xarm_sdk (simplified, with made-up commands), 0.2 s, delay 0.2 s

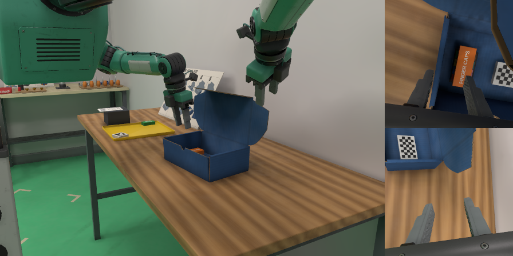R 511 -264 270, 43 43 -79, 87 4 49, 44. L 490 101 124, 21 2 -98, 6 -100 -1, 44. Base. Camera -101 -846 392, 54 81 -25, 83 -55 0
right.set_servo_cartesian([511.1, -264.4, 269.7, 148.2, -21.0, 104.9])
right.set_gripper_position(337)
left.set_servo_cartesian([489.6, 101.1, 124.5, -179.4, -12.2, 3.0])
left.set_gripper_position(341)
base.move(0.0, 0.0, 0.0)

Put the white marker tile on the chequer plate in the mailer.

right.set_servo_cartesian([510.9, -262.9, 270.4, 148.2, -20.9, 104.9])
left.set_servo_cartesian([473.6, 198.1, 116.6, -179.2, -11.9, 4.8])
left.set_gripper_position(374)
base.move(-0.1, 0.0, 0.0)
